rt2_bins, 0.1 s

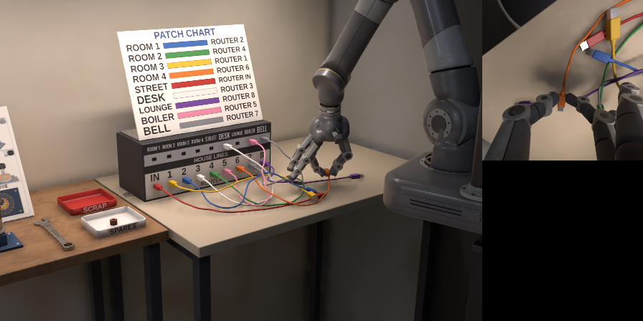R 461 -119 52, 8 -14 -99, 73 69 -4, 9, tips 0 -18 176, 30 108 170, 0 15 178, -30 102 173. Base. Camera -402 1374 604, 59 -75 -29, -78 -62 0

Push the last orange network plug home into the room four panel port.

0 128 128 131 128 128 128 255 128 132 126 128 128 128 128 123 124 128 128 128 128 128 128
